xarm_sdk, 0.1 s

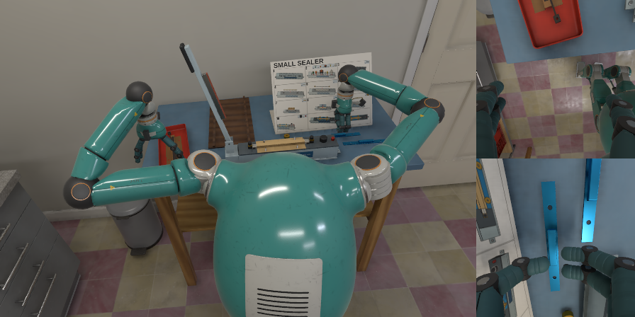R 528 -229 40, -6 0 -100, -98 -16 6, 13, tips 0 -16 129, 12 14 131, -12 14 131. L 183 404 174, 0 0 -100, 0 -100 0, 126, tips 0 75 145, 12 -74 147, -12 -74 147. Base. Camera -548 11 826, 74 13 -66, 11 -99 -8
right.set_servo_cartesian([528.3, -229.0, 40.0, 176.6, 0.8, -80.6])
right.set_gripper_position(86)
right.move_thumb(0.0, -15.7, 129.5)
right.move_index(11.5, 14.3, 131.1)
right.move_middle(-11.5, 14.1, 130.8)
left.set_servo_cartesian([183.2, 403.8, 173.5, 180.0, 0.0, 0.0])
left.set_gripper_position(850)
left.move_thumb(0.0, 75.1, 145.5)
left.move_index(11.5, -74.0, 146.6)
left.move_middle(-11.5, -74.0, 146.6)
base.move(0.0, 0.0, 0.0)

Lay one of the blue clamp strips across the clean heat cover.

right.set_servo_cartesian([528.9, -228.9, 35.3, 176.7, 0.8, -80.6])
right.set_gripper_position(87)
right.move_thumb(0.0, -15.9, 129.6)
right.move_index(11.5, 14.4, 130.5)
right.move_middle(-11.5, 14.2, 130.9)
left.set_servo_cartesian([183.2, 404.0, 173.6, 180.0, 0.0, 0.0])
base.move(-0.1, 0.1, 0.0)
